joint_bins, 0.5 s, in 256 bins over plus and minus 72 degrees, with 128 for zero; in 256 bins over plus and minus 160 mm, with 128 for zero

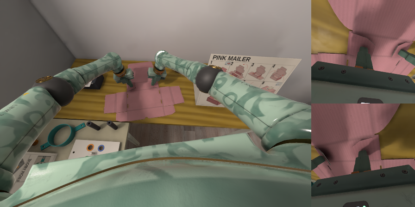R joints 68 3 -76 33 102 -76 46, 586 -55 801, 1 29 -96, -1 -96 -29, 0. L joints 72 10 -88 42 110 -75 49, 585 95 812, 0 -24 -97, 1 -97 24, 0. Torso joints 361. Base. Head -8 62. Camera 122 -9 1378, 47 -7 -88, -14 -99 0

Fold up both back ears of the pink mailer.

139 137 114 150 127 107 159 0 140 139 112 149 125 113 152 0 129 128 128 128 128 128
